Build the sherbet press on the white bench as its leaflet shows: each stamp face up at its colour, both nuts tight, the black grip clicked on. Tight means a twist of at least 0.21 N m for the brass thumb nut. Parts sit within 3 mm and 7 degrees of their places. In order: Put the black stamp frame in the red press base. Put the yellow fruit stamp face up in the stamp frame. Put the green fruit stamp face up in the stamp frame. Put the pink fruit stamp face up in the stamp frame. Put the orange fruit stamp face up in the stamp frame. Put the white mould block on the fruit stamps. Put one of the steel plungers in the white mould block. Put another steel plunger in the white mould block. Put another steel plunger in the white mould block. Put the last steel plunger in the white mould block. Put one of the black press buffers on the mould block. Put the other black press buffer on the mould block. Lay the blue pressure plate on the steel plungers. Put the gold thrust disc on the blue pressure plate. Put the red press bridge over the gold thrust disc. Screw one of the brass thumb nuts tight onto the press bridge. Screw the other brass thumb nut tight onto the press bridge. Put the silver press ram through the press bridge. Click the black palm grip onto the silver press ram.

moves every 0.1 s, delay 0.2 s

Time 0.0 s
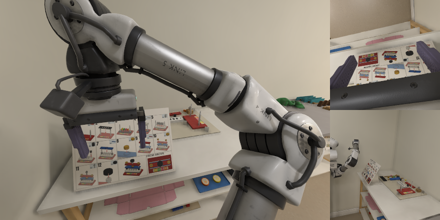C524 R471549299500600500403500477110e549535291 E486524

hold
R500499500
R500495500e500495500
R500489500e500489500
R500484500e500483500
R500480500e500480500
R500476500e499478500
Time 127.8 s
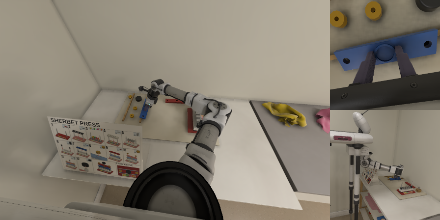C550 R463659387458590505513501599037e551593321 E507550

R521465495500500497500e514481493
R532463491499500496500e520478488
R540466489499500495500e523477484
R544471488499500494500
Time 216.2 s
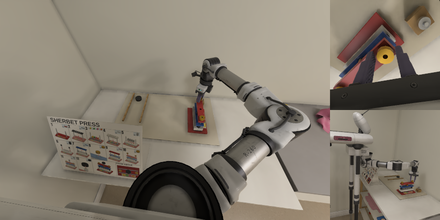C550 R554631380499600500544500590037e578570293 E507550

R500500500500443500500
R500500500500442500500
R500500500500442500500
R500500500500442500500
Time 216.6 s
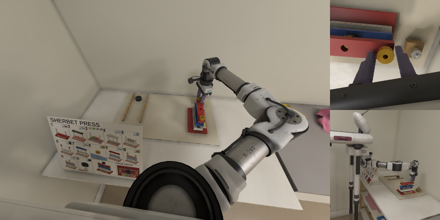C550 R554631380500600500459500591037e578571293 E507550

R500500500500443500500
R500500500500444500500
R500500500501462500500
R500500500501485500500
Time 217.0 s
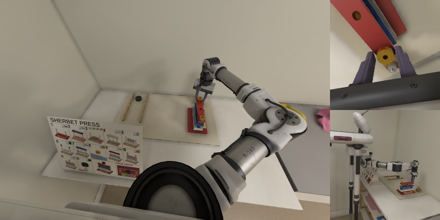C550 R554631380500600500404500528037e578572293 E507550

hold
hold
R500500500500500500463
hold
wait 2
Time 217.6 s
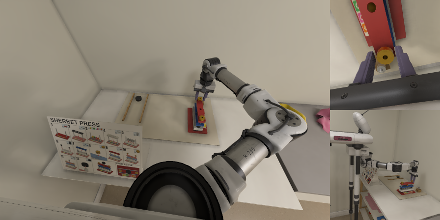C550 R554631380500600501401499515037e578572293 E507550

hold
hold
R500500500499509500500
R500500500499532500500
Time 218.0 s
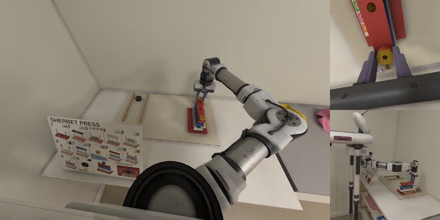C550 R554631380499600501401499515028e578572293 E507550

R500500500500550500500
R501500500500556500500
R501500500500558500500
R501500500500558500500e500499500
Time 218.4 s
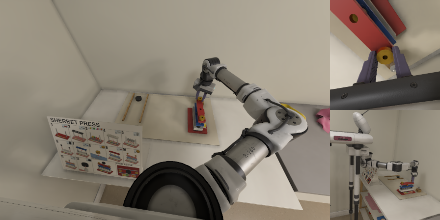C550 R554631380500600500430500571028e578571293 E507550

R501500500500558500500
R501500500500558500500
R501500499499558500500
R501500499499558500500
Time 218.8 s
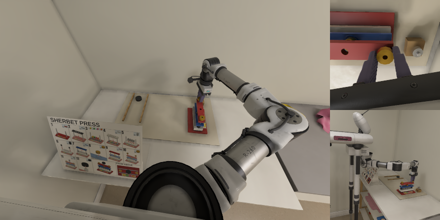C550 R554631380500600500510500600028e578570293 E507550

R501500499500557500500
R501500499500557500500
R501500498500558501500
R501500498500558501500
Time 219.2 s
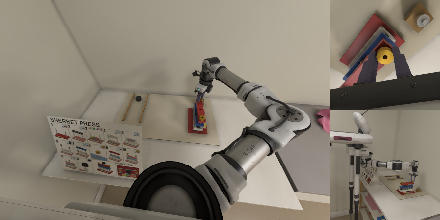C550 R554631380500600500582500557028e577568293 E507550

R500500498499558501500
R500500498499558500500
R500500498499558501500e500499500
R500500498499557501500
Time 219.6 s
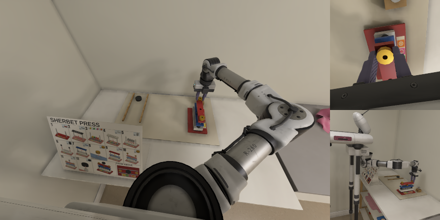C550 R554631380500600501596500473028e577565293 E507550

R500500498499557501500
R500500498500558501500
R499500499500558501500
R499500499500558501500
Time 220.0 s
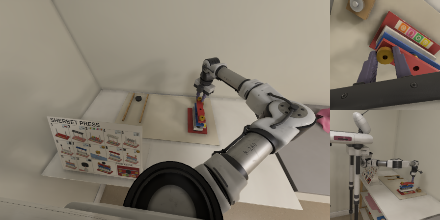C550 R554631380500600501541501409028e577564293 E507550

R499500499500558501500
R499500499500557501500
R499500499500548501500
R500500500500526501500
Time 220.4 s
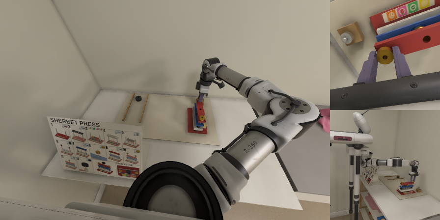C550 R554632380500600501457501410028e576561293 E507550

R500500500500508500500
hold
hold
R500500500500500500510
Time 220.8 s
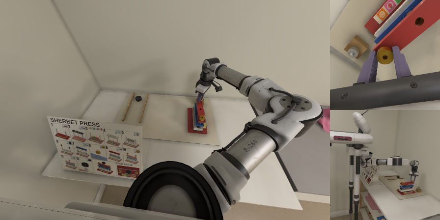C550 R554632380500600501437500422028e576560293 E507550

R500500500500500500509
hold
hold
R500500500500491500500
R500500500500468500500
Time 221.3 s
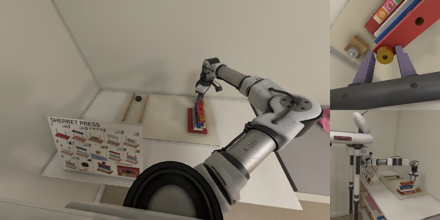C550 R554632380500600501437500422037e576560293 E507550

R500500500500450500500
R500501500500444500500
R500500500500443500500
R500500500500442500500
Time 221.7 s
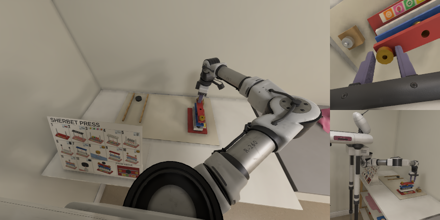C550 R554632380499600501485500401037e576562293 E507550

R500500500500442500500
R500500500500442500500
R500500500500443500500
R500500500501443500500
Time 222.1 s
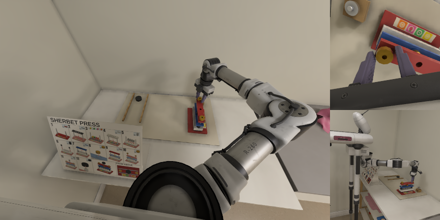C550 R554632380499600500566501425037e577565293 E507550

R499500500501442500500
R500500500500442499500
R500500500500442499500e501509500
R500500500500443500500
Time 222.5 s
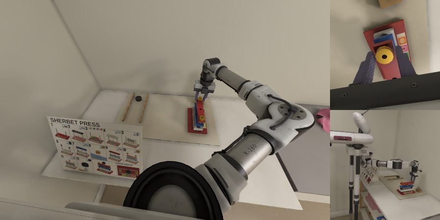C550 R554632380499600500600501503037e577567293 E507550

R500501500500443500500
R500500500500442500500
R500500500500442500500
R500500500500443500500
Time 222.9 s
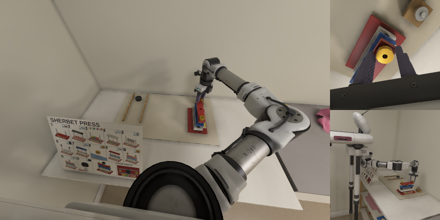C550 R554632380500600500562500578037e578570293 E507550

R500500500500443500500
R500500500500442500500
R500500500500442500500
R500500500500443500500
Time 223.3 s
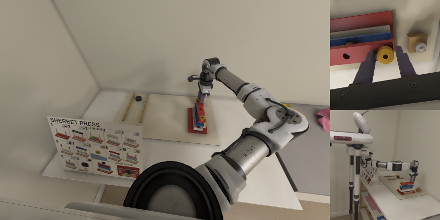C550 R554631380500600500480500598037e578571293 E507550

R500500500500443500500
R500500500500442500500
R500500500500451500500
R500500500500474500500
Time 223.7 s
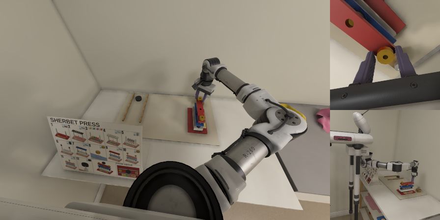C550 R554631380500600500412500548037e578572293 E507550

hold
R500500500500499500500
hold
hold
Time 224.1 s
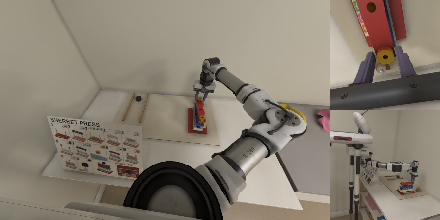C550 R554631380500600500401500515037e578572293 E507550

R500500500500500500463
hold
hold
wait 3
R500500500500510499500
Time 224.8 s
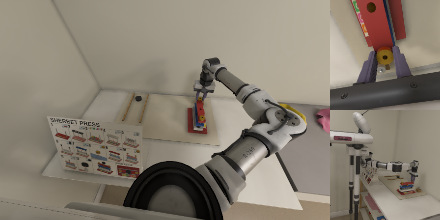C550 R554631380499600500401499515028e578572293 E507550

R500500500500532499500
R500500500500550500500
R500500500500556500500
R501500500500557500500
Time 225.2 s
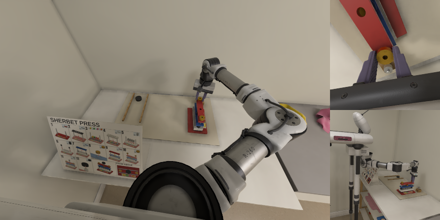C550 R554632380500600500416500555028e578572293 E507550

R501500500500558500500e500500500
R501500500500558500500
R501500500500558500500
R501500499500558500500
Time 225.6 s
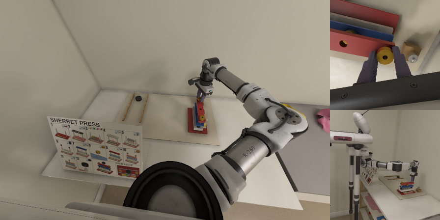C550 R554631380500600500488500599028e578571293 E507550

R501500499500558500500
R501500499500558500500
R501500499500557501500
R501500499500557501500
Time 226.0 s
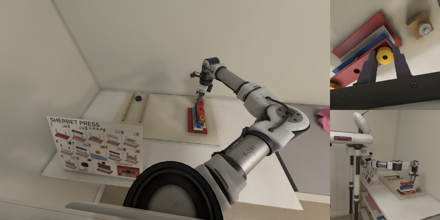C550 R554631380500600500568500573028e577569293 E507550

R501500498500558500500
R500500498499558500500
R500500498499558500500
R500500498499558501500
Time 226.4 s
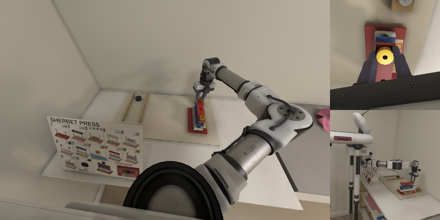C550 R554631380500600501600500495028e577567293 E507550

R500500498500558501500
R500500498500557501500e501498498
R500500499500557501500
R499500499500558501500
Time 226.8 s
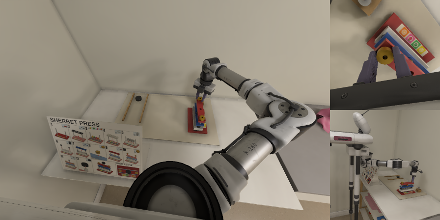C550 R554631380500600501560501420028e577565293 E507550

R499500499500558501500
R499500499500558501500
R499500499500558501500
R500500499500548501500
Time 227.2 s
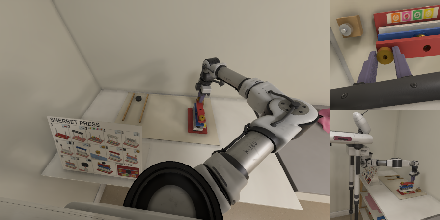C550 R554632380500600500477500403028e576562293 E507550

R500500500500526501500
hold
hold
R499500500500500500510
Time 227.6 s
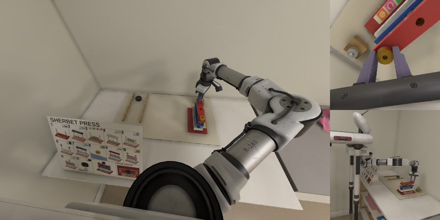C550 R554632380500600500437500422028e576560293 E507550

R499500500500500500509
hold
hold
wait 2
R501500500500498500500
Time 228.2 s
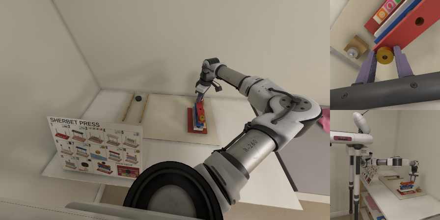C550 R554632380500600500437500422037e576560293 E507550

R501500500500480500500
R500500500500458500500
R500500500500446500500
R500500500500443500500
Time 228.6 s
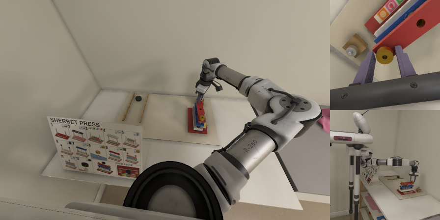C550 R554632380500600500455500411037e576561293 E507550

R500500500500442500500
R500500500500442500500
R500500500500443500500
R500500500500443500500
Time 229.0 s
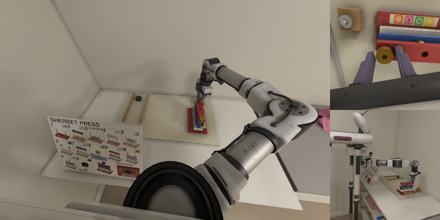C550 R554632380499600500539500408037e577564293 E507550

R500500500501442500500
R500500500501442500500
R500500500500442500500
R500500500500442499500
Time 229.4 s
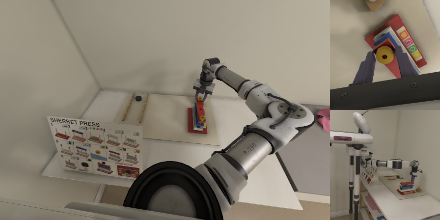C550 R554632380499600500595501470037e577566293 E507550

R500500500500443500500e501508500
R500500500500443500500
R500501500500442500500
R500500500500442500500
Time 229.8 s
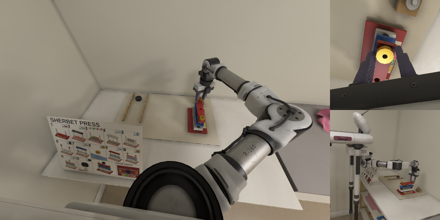C550 R554632380499600500584501554037e578569293 E507550

R500500500500443500500
R500500500500443500500
R500500500500442500500
R500500500500442500500
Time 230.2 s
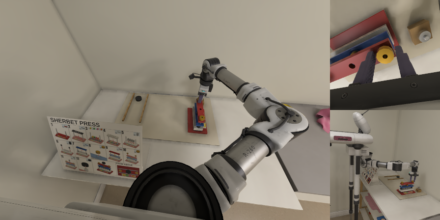C550 R554632380500600500513500599037e578571293 E507550

R500500500500443500500
R500500500500443500500
R500500500500442500500
R500500500500444500500
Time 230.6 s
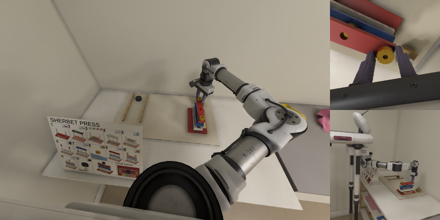C550 R554632380500600500432500574037e578572293 E507550

R500500500500462500500
R500500500500485500500
hold
hold
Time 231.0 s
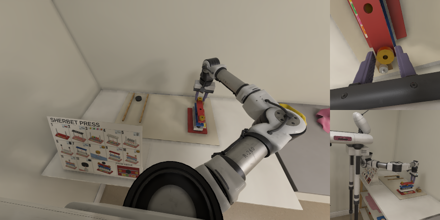C550 R554632380500600500401500516037e578572293 E507550

R500500500500500500463
hold
hold
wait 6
R500500500
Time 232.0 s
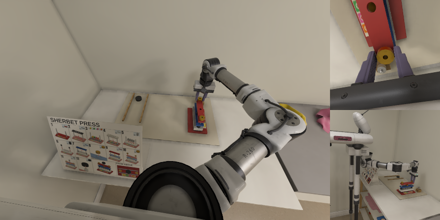C550 R554632380500600500401500515028e578572293 E507550

R500500500500509500500
R500500500500531500500
R500500500500550500500
R500500500500556500500e500500500
